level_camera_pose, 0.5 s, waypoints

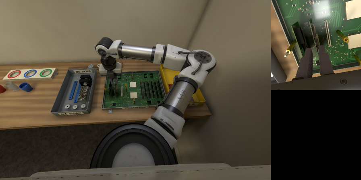R -126 479 402, 0 100 0, 100 0 6, 13. Base. Head -2 54. Camera 1411, 0 81 58, 100 0 0
R468620351500600500600500506013 B500500500 E500500

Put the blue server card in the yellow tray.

R468627351
